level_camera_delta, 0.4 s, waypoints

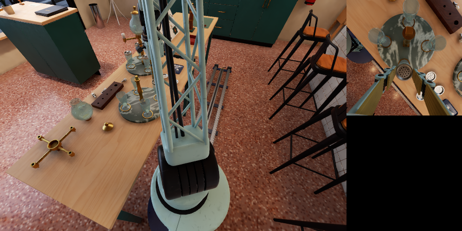R -105 547 727, 0 100 0, -37 0 93, 57. Base. Camera 727, 0 78 62, 100 0 0

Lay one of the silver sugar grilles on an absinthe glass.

R500519500500500500496 B500500500
